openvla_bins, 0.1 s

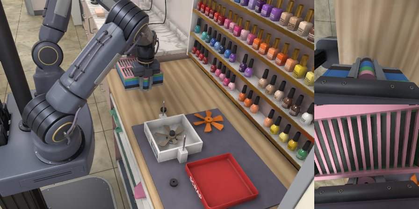R -51 -77 1134, -4 80 60, 94 -17 28, 29. L -119 -196 1288, -2 80 60, 95 -17 27, 29. Base. Camera 755, 3 -79 -61

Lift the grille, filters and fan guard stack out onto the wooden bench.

127 136 134 128 128 128 0 128 136 135 128 128 128 1 128 128 128
